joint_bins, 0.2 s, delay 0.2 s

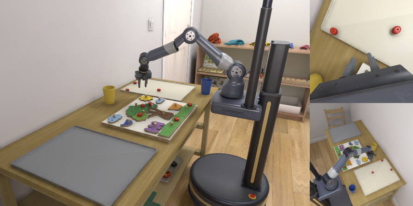R joints -15 60 54 -19 60 -110, 680 105 905, 20 -23 -95, -73 -68 1, 38. Torso joints 514. Base. Camera -78 1533 1449, 38 -84 -39, -91 -42 1

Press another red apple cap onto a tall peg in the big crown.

138 152 86 144 124 64 87 128 128 128 128
